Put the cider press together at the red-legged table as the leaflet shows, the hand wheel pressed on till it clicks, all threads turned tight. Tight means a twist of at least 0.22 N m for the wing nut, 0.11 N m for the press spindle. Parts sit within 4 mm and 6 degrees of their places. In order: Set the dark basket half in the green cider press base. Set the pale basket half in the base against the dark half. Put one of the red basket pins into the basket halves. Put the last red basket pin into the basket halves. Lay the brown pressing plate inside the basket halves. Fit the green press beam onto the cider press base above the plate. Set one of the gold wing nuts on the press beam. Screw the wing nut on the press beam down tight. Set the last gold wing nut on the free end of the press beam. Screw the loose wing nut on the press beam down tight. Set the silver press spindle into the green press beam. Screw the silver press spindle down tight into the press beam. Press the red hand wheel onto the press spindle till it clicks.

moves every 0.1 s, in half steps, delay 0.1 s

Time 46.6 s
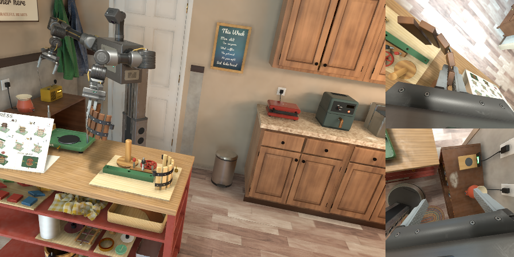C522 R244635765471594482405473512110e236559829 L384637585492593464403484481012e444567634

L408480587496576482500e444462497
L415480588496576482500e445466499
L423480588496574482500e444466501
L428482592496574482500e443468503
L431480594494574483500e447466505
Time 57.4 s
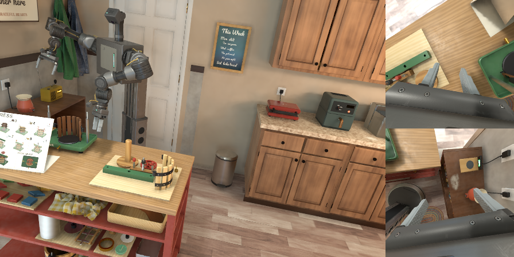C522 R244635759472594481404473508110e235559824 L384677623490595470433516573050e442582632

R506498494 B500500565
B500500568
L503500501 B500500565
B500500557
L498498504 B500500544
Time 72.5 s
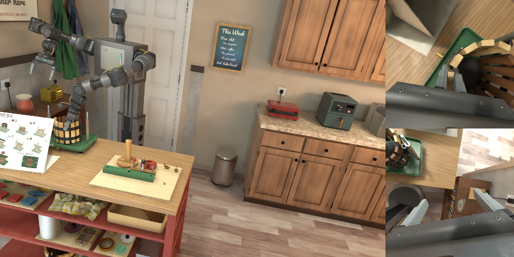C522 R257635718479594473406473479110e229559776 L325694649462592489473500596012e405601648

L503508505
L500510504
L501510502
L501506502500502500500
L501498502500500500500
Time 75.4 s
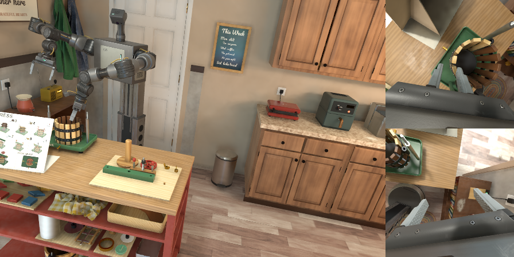C522 R257635718479594473406473479110e229559776 L337674649465593487470502595032e417585644

L631490442486468481500
L636502442490466487500
L636512442496464493500
L637518444501464497500e606506500
L635518445502462499500e607506506
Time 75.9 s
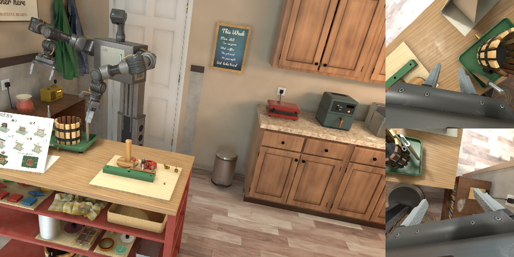C522 R257635718479594473406473479110e229559776 L368671635482594472448515584042e434579642

L633516446500462500500e609510513
L633516446500460500500e609510520
L632516447501460502500e605510525
L631516445499460503500e597512527
L631516445499460503500e593512532
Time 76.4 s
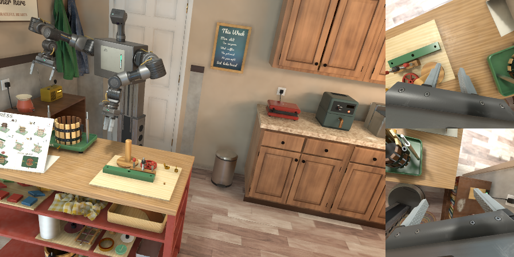C522 R258635718479594473406473479110e229559776 L401676622491594469424514563042e461581646

L632518447498462501500
L633516446498462501500
L633516446497464502500
L630516448501466502500
L629520453515468502500
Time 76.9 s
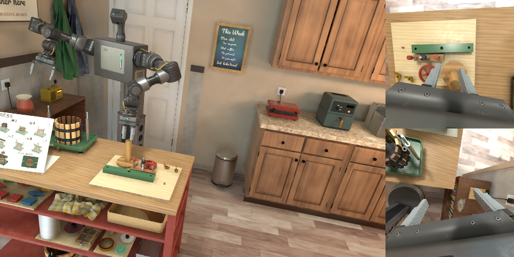C522 R258635718479594473406473479110e229559776 L433680609500594466407512535042e482585655

L622524457531472504500e506502506
L610528465541476505500
L596528469544482506500
L575532477534486505500
L557534479520490502500
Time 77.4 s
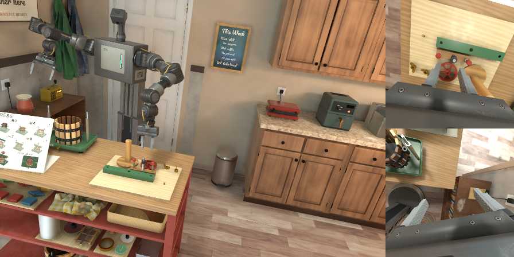C522 R258635718479594473406473479110e229559776 L462686599501600491401503515042e482587655

L537534487509494499500
L517530494
L506524501
L501516502
hold
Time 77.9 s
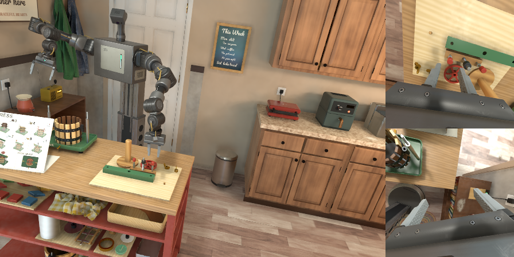C522 R258635718479594473406473479110e229559776 L470694596500600501401500511042e474594651

hold
hold
hold
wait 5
L501516497
L500534496498500501500
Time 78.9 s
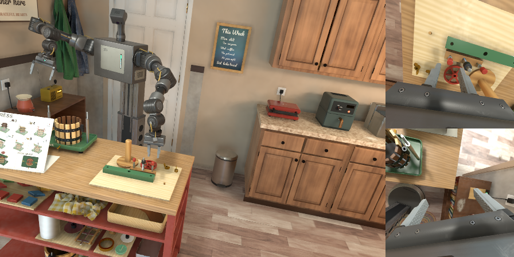C522 R258635718479594473406473479110e229559776 L470695596501600500401501511042e473595651

L500552496
L500560496
L499554498
L500540500
L500520500
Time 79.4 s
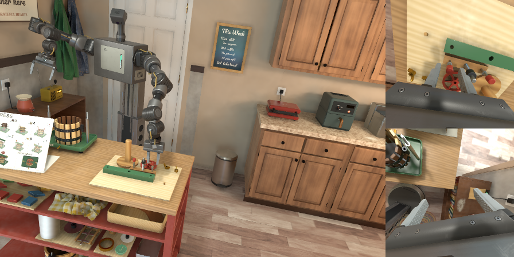C522 R258635718479594473406473479110e229559776 L470706595500600500401500511042e468604650

hold
hold
L501500502500500500460
L500500500500500500460
L500500500500500500460
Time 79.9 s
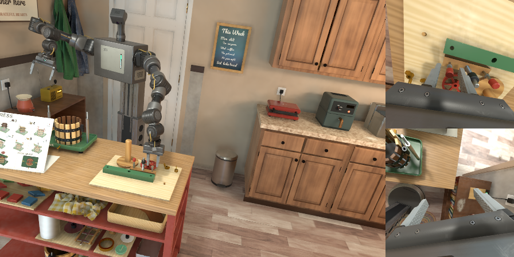C522 R258635718479594473406473479110e229559776 L470709595500600500401500511042e467606650

L500498500500500500460
hold
hold
hold
L500500500
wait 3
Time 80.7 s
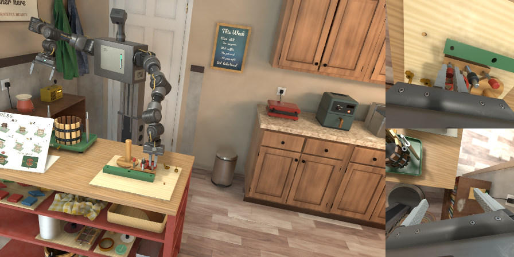C522 R258635718479594473406473479110e229559776 L470709595500600500401500511017e467606650

hold
L500480500
L500458500
L498432501
L495414503
L482394509497502499500
L466384514493506500500
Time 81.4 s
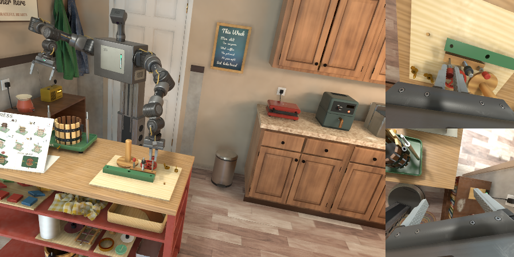C522 R258635718479594473406473479110e229559776 L470697595500600499401500511017e472597651

L443386521480512498500
L426392525466516495500
L406406530458524493500
L391418532457530491500
L377434541470536493500
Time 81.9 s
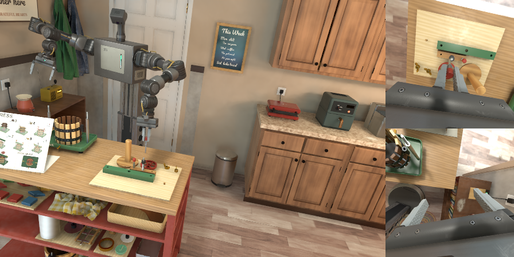C522 R258635718479594473406473479110e229559776 L455671600502598478403507521017e489582659

L369446546487540494500e463470478
L367458552500542496500e442464468
L368464553505542497500e431460465
L371468554506540499500
L377472552506536501500
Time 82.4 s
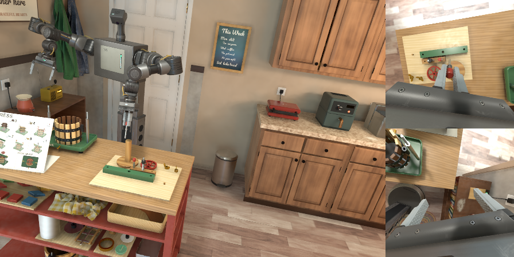C522 R257635718479594473406473479110e229559776 L424658611497594466415516550017e481574655

L390480547504530502500
L407490539501522502500
L431502529497516499500
L451510519497510499500
L472516512
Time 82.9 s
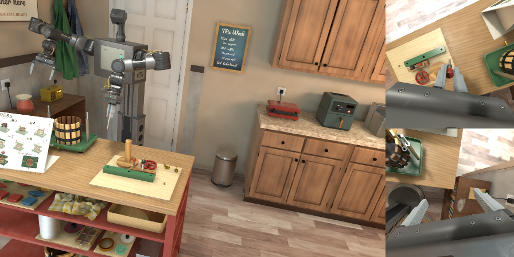C522 R258635718479594473406473479110e229559776 L399654622489594468429515568017e464570648

L487514506
L498508501
hold
hold
hold
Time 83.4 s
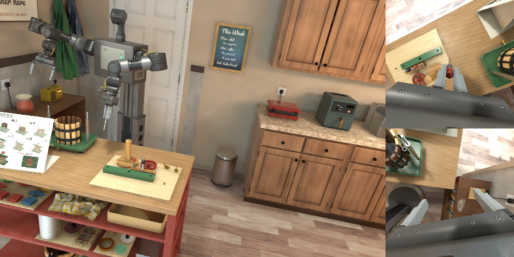C522 R258635718479594473406473479110e229559776 L396656623489594468430515570017e460571647

B500500499
B500500490
B500500473
R499500503 L497500502 B500500455
B500500445
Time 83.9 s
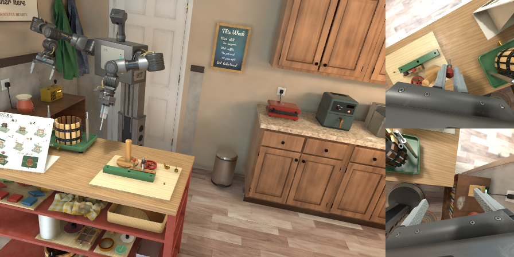C522 R255635724477594475405473484110e229559781 L389656622487594469433515573017e456571645

R493502507 B500500444
L497498502 B500500453
B500500469
R507496496
R509496492 L510502494
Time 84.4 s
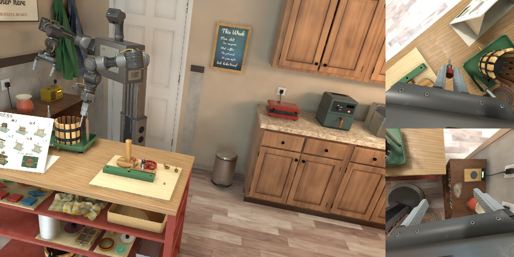C522 R246635747474594478404473499110e231559808 L361656625483594471446516583017e431571634

hold
L502500499
R497502502
hold
L499498503
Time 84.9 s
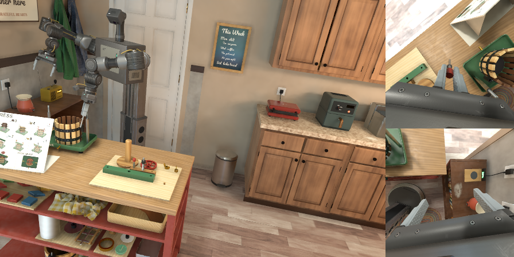C522 R247635746474594478404473499110e231559808 L363656624483594471446515583017e431572634

hold
hold
hold
hold
L491482508500502500500
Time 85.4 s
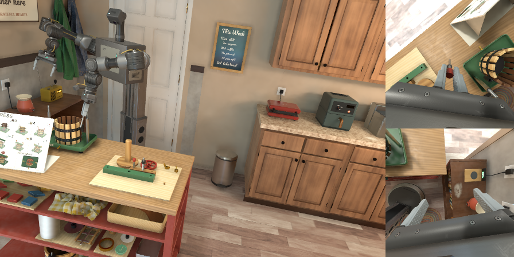C522 R248635745474594478404473499110e231559808 L363656624483594471446515583017e431571634

L479464515499504498500e475464506
L455458530501508497500e447448509
L434464546501514494500e426450510
L411476562501524497500e415466510
L393482574500534500500
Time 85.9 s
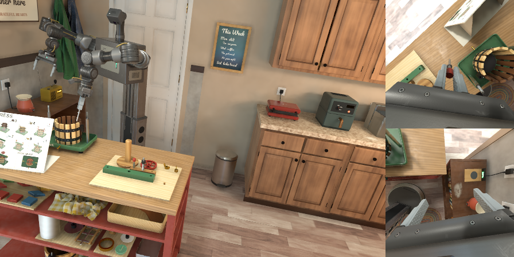C522 R248635746474594478404473499110e231559808 L354649630482595473452516586017e423564635

L383492582499540503500
L378498585498544501500
L380504584497546499500
L378508585500548496500e382500540
L386518585507544481500
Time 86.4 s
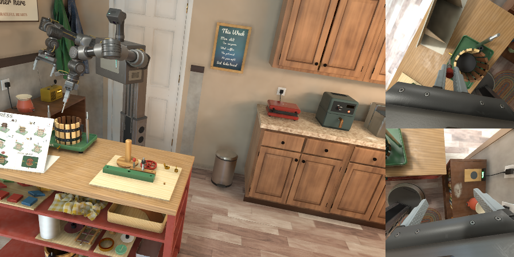C522 R247635746474594478404473499110e231559808 L325648650474594479485517597017e397562640

L394526584517540466500
L407538578522532460500
L422550567522524463500
L444560546513514475500
L466562528505508490500
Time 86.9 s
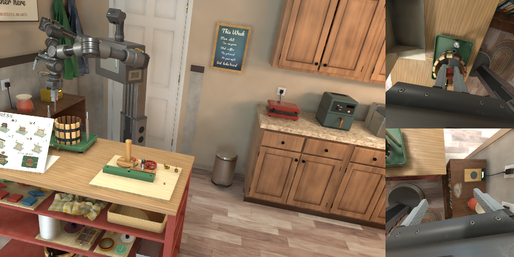C522 R247635746474594478404473499110e231559808 L301657669498600499516501599017e363566658

L487554510
L498542501
L502526496
L501514497
hold
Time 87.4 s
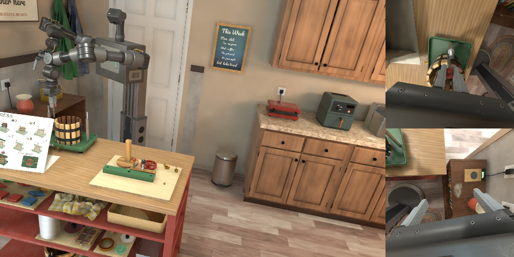C522 R248635746474594478404473499110e231559808 L299668671500600500518500598017e355575663

hold
hold
hold
L502500499
hold
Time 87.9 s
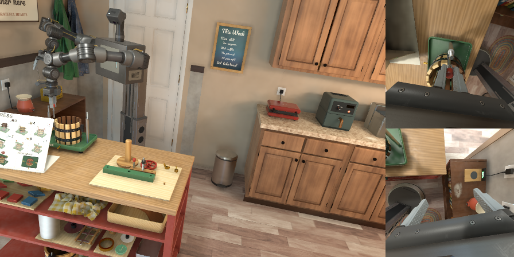C522 R247635746474594478404473499110e231559808 L298668671500600500518500598017e355575663

hold
hold
hold
hold
hold
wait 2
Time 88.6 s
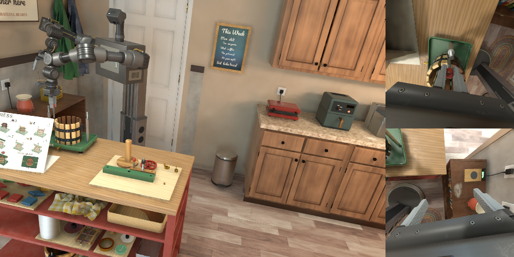C522 R247635746474594478404473499110e231559808 L298668671500600500518500598017e355575663

hold
L500502500
L500506500
L500510500
L500512500
L500512500500502500500
L501512502
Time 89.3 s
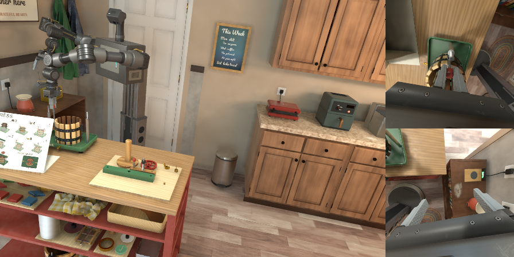C522 R247635746474594478404473499110e231559808 L298670671500600500518500598017e355577663

L501512502
L501514502
L500512500
L500512500
L500512500
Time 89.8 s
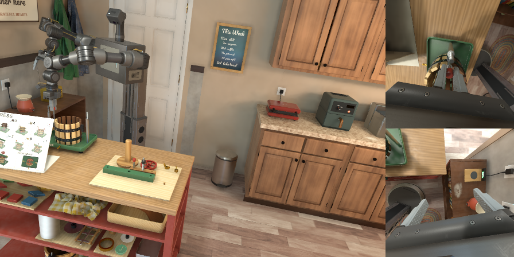C522 R247635746474594478404473499110e231559808 L298673671500600500519500598017e354579664

L500512500
L500512500
L500512500
L503512501
L502512499
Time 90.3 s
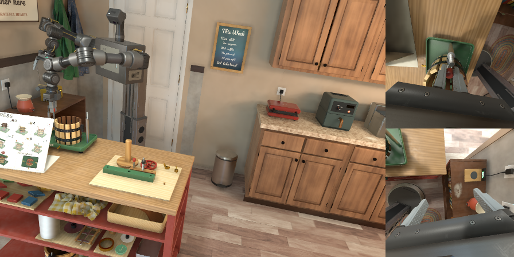C522 R247635746474594478404473499110e231559808 L298676671500600500519500598017e354581664

L502512499
L500512500
L500512500
L500512500
L500512500
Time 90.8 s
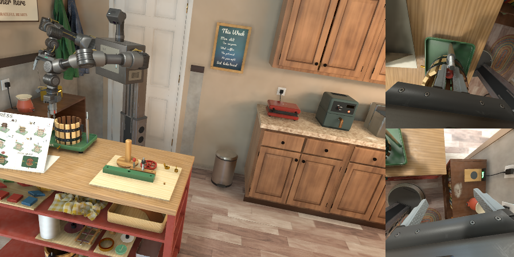C522 R247635746474594478404473499110e231559808 L298679671500600500519500598017e354583664

L500512500
L500514500
L500512500
L503512501
L503512501
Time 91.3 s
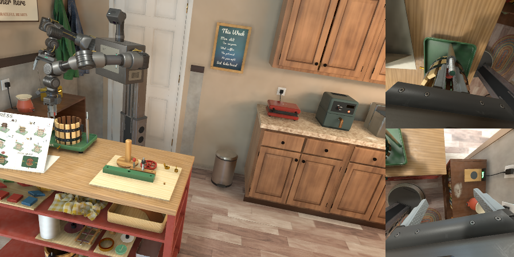C522 R247635746474594478404473499110e231559808 L298683671500600500519500598017e353586664

L502512499
L500512500
hold
hold
L500502500
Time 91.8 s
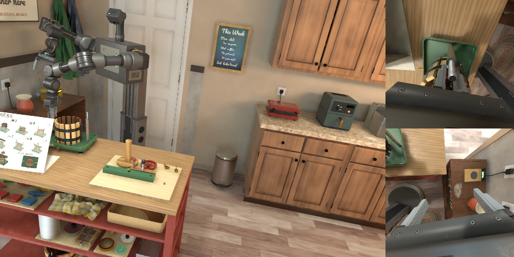C522 R247635746474594478404473499110e231559808 L298685671500600500519500598017e353587665

hold
hold
L500502500500500500516
hold
hold
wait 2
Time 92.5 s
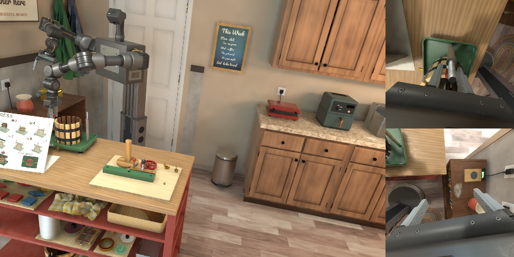C522 R247635746474594478404473499110e231559808 L298686671500600500519500598033e353588665

hold
L502482499
L502462499
L502440499
L506430499500498500500
L525424487499496506500
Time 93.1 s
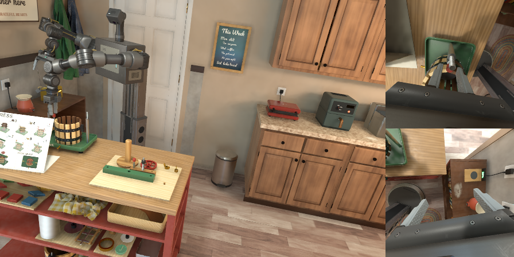C522 R247635746474594478404473499110e231559808 L298678671499600500519500598033e354583664

L550426471494492513500
L577444453485488528500e612446414
L595464441479482539510e637466406
L613486435480478536500e640488415
L622498434484474527500e636502430
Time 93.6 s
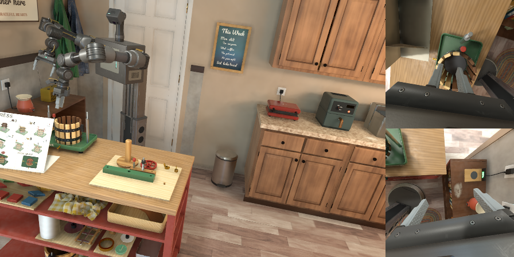C522 R247635746474594478404473499110e231559808 L314664661480597488507514599040e374571649

L625514437491470512500e623508448
L625520437498468504500e614512460
L628522437501466497500
L632524435501466497500
L632524435502464499500
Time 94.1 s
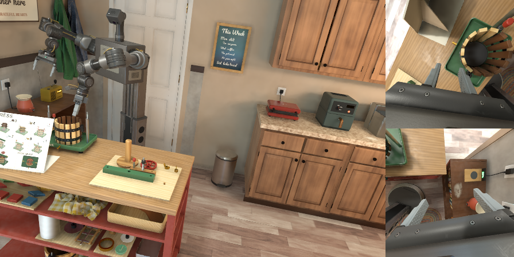C522 R247635746474594478404473499110e231559808 L345667646478595476480519596043e405573636

L633524437502462499500e620516489
L633522437502462499500e621514498
L629522439501462497500e621516505
L628522437499462498500e616518513
L630522436499462498500
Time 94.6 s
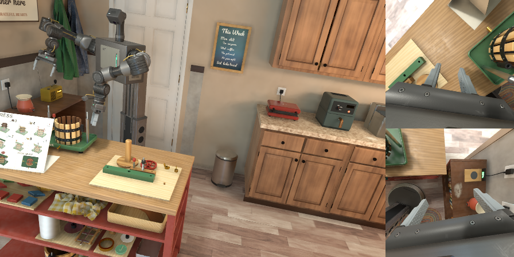C522 R247635746474594478404473499110e231559808 L377673630486595472451518585043e435577634

L630522436499464498500
L630522436497464499500e615536534
L633524437497466499500
L631524438500468500500
L627526443513472499500
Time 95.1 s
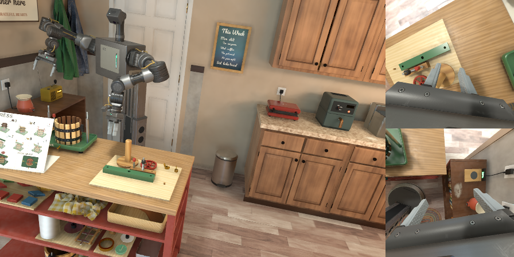C522 R247635746474594478404473499110e231559808 L409679614496595468428519567043e463584641

L623528448527474498500
L614532456538478497500
L601536461542480500500
L579538468534486502500
L561540474522490501500
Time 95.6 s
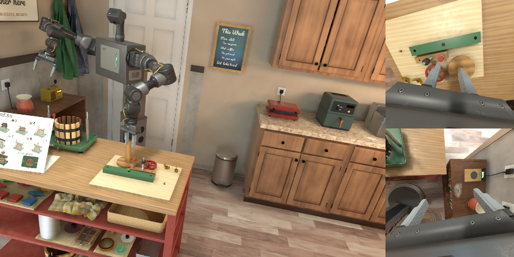C522 R247635746474594478404473499110e231559808 L437687603501600494416504554043e474587647

L537536484
L517532494502498499500e486508492
L504522500
L500514500
hold
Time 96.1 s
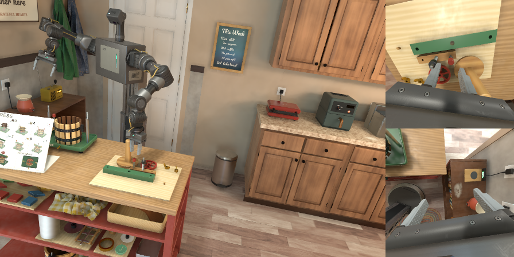C522 R247635746474594478404473499110e231559808 L444694600500600500415500552043e470590644

hold
hold
hold
hold
hold
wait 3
